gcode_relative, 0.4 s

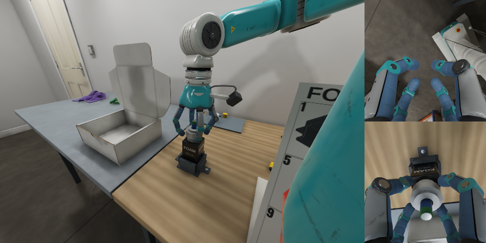R 318 -296 123, 0 1 -100, 63 78 1, 52, tips 0 -33 123, 33 0 123, 0 33 124, -33 0 124. L 420 200 258, -1 0 -100, 16 -99 0, 30, tips 0 21 123, 21 0 123, 0 -22 123, -21 0 123. Base. Head -46 26. Camera 141 -66 295, 63 -64 -44, -72 -70 0

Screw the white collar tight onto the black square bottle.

T1 G91 G1 X0.5 Y0.3 Z-0.1 A0.0 B0.1 C-2.2 S27.5
T1 M100 (thumb) 0.0 5.4 0.0
T1 M100 (index) -5.0 0.0 0.0
T1 M100 (middle) 0.0 -4.6 0.0
T1 M100 (ring) 6.1 0.0 0.0
T2 G91 G1 X0.0 Y0.0 Z0.0 A0.0 B0.0 C0.0 S29.8
